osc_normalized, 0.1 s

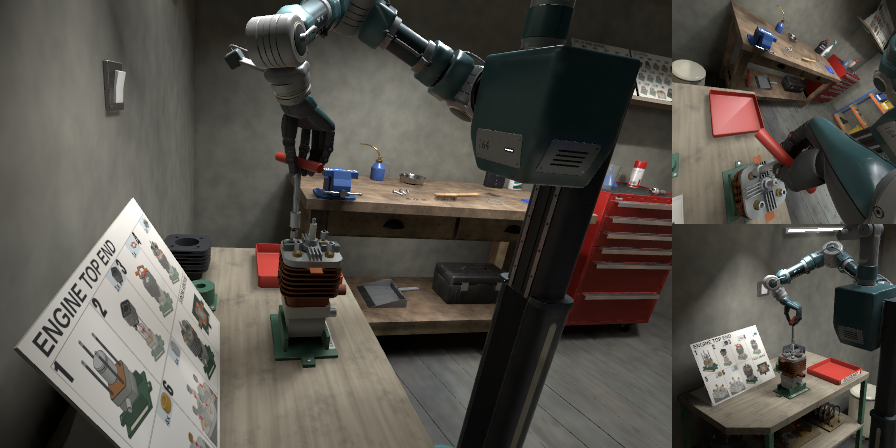R 465 -51 1142, 1 -1 -100, -69 -72 0, 3, tips 16 36 124, 21 56 125, 4 51 125, -13 49 122, -28 51 110. Base. Camera 574 645 1265, -26 -92 -30, -97 23 12

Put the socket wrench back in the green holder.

[0.048, -0.029, 0.039, 0.006, -0.018, 0.215, 1.00, -0.001, 0.008, -0.001, 0.002, -0.008, -0.002, 0.000, 0.000, 0.000, 0.000, 0.000, 0.000, 0.000, 0.000, 0.000, 0.000, 0.000, 0.000]
